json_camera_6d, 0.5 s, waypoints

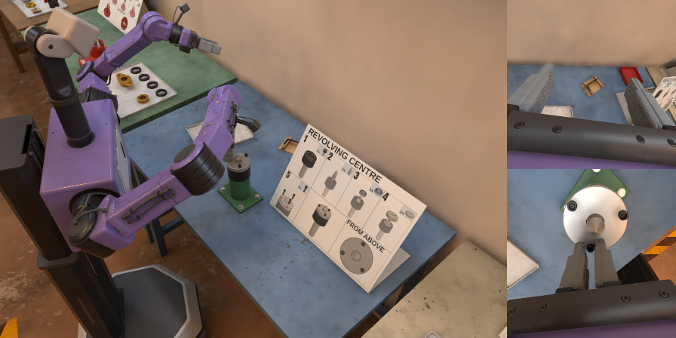R -80 -42 1317, 1 70 71, -1 71 -70, 14. L -130 -413 1439, 92 24 31, 19 40 -90, 94. Base. Camera 1883, -1 -70 -71
{"right": {"position": [-0.080, -0.042, 1.317], "rotation": [1.000, 0.003, -0.013, -0.011, 0.714, -0.700], "gripper": 0.014}, "left": {"position": [-0.130, -0.413, 1.439], "rotation": [0.335, -0.885, -0.322, 0.194, 0.400, -0.896], "gripper": 0.094}, "base": [0.000, 0.000, 0.000]}

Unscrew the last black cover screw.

{"right": {"position": [-0.077, -0.044, 1.319], "rotation": [0.310, 0.677, -0.668, -0.951, 0.228, -0.210], "gripper": 0.014}, "left": {"position": [-0.130, -0.413, 1.439], "rotation": [0.335, -0.885, -0.323, 0.194, 0.400, -0.896], "gripper": 0.094}, "base": [0.000, 0.000, 0.000]}
